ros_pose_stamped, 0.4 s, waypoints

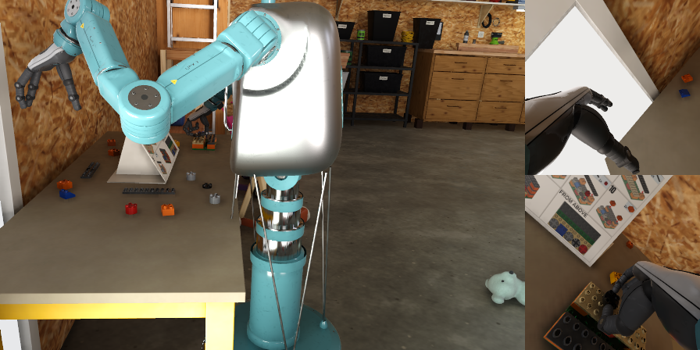R 449 -584 766, -3 2 -100, 97 24 -2, 16, tips 17 25 107, 18 67 108, 6 44 63. L 501 328 1041, 0 0 -100, -100 -8 0, 96, tips 15 12 123, 21 -106 124, 4 -106 125. Base. Camera -130 1251 1223, 14 -94 -31, -98 -17 5
right_pose: {position: {x: 0.4488, y: -0.5840, z: 0.7663}, orientation: {x: -0.616, y: -0.787, z: 0.001, w: 0.017}}
right_gripper: {position: 0.0156}
right_thumb: {thumb_x: 0.0167, thumb_y: 0.0250, thumb_z: 0.1072}
right_index: {index_x: 0.0177, index_y: 0.0666, index_z: 0.1081}
right_middle: {middle_x: 0.0065, middle_y: 0.0445, middle_z: 0.0633}
left_pose: {position: {x: 0.5010, y: 0.3283, z: 1.0406}, orientation: {x: -0.735, y: 0.678, z: 0.000, w: 0.002}}
left_gripper: {position: 0.0960}
left_thumb: {thumb_x: 0.0151, thumb_y: 0.0120, thumb_z: 0.1231}
left_index: {index_x: 0.0212, index_y: -0.1057, index_z: 0.1242}
left_middle: {middle_x: 0.0041, middle_y: -0.1062, middle_z: 0.1253}
base: {forward: 0.0000, left: 0.0000, turn_left: 0.000}

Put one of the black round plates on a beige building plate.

right_pose: {position: {x: 0.4493, y: -0.5846, z: 0.7621}, orientation: {x: -0.617, y: -0.787, z: 0.001, w: 0.012}}
right_gripper: {position: 0.0003}
right_thumb: {thumb_x: 0.0165, thumb_y: 0.0299, thumb_z: 0.1050}
right_index: {index_x: 0.0187, index_y: 0.0596, index_z: 0.1054}
left_pose: {position: {x: 0.5008, y: 0.3283, z: 1.0408}, orientation: {x: -0.735, y: 0.678, z: 0.000, w: 0.002}}
base: {forward: 0.0000, left: -0.0001, turn_left: 0.000}
